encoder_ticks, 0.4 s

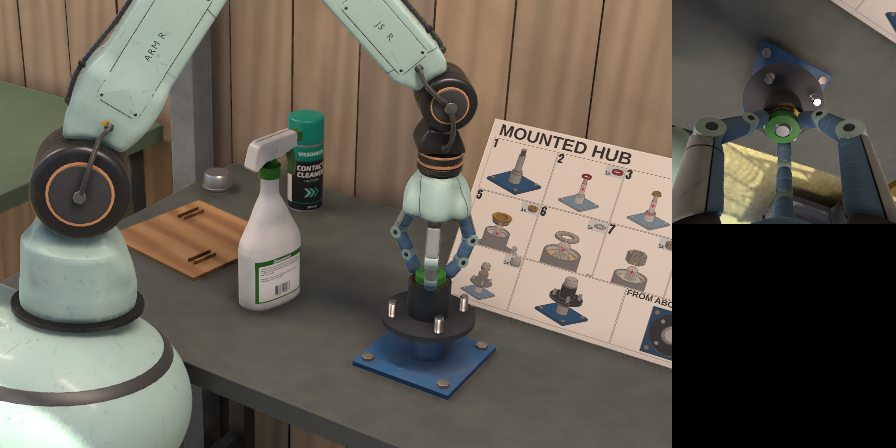R joints 47 21 112 8 42 43, 295 -327 140, -1 0 -100, -10 -100 0, 39, tips 0 -28 145, 22 14 145, -24 14 146. Torso joints 279. Base. Camera -923 -937 856, 76 48 -43, 54 -84 2
2581,2285,3322,2139,2530,2537,39,0,-28,145,22,14,145,-24,14,146,279,0,0,2048

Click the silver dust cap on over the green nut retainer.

2573,2242,3308,2131,2586,2526,84,0,-49,146,43,26,146,-43,25,146,279,0,0,2048
